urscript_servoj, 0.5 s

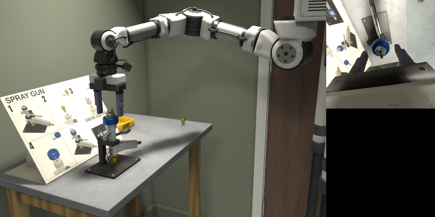R joints 19 107 -101 83 -72 82 162, 781 217 1000, 0 0 -100, -98 18 0, 72. Torso joints 687. Base. Camera 273 1129 1284, 32 -91 -26, -94 -33 -3
servoj([0.3325, 1.8604, -1.7599, 1.4504, -1.2572, 1.4259, 2.8219])
rq_move(88)
set_torso([0.687])
set_base([0.000, 0.000, 0.0000])

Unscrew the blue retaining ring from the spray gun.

servoj([0.3311, 1.8344, -1.7859, 1.4612, -1.2806, 1.3936, 2.8388])
